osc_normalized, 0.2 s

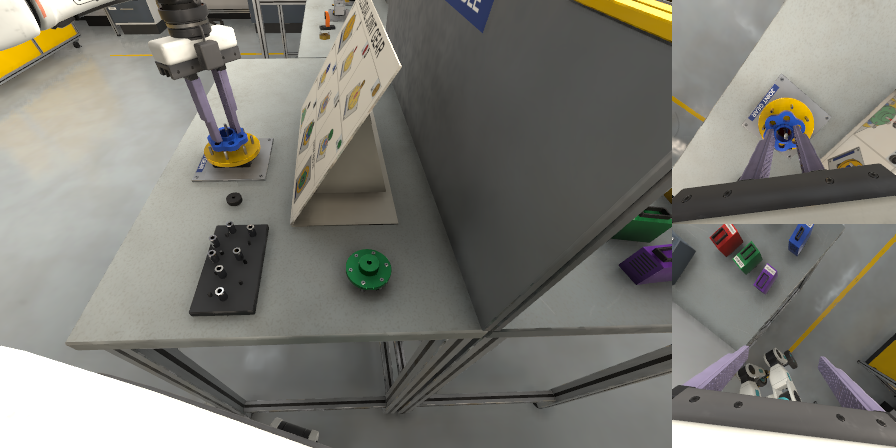R 310 -340 230, 0 0 -100, -64 -77 0, 128. L 583 373 75, -5 -6 -100, 91 -42 -2, 34. Base. Head 15 49. Camera 145 21 387, 63 17 -76, 27 -96 0

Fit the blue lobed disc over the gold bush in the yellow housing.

[0.000, 0.000, 0.000, 0.000, 0.000, 0.000, -1.00, 0.002, -0.002, -0.003, 0.000, 0.000, 0.000, 0.99, 0.000, 0.000, 0.000, 0.000, 0.000]
